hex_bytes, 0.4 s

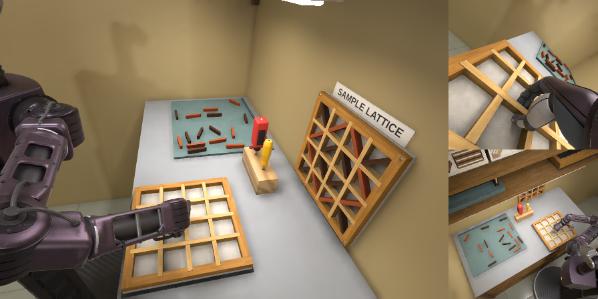R -113 587 402, 2 100 5, -16 -5 99, 20, tips 13 23 105, 20 55 106, 6 56 105, -9 35 54, -18 33 49. Base. Camera 614, 3 61 79, 100 -5 0

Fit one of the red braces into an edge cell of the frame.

7E98626AF800800800C058008008008008008008008008008007F380C800800800800800800
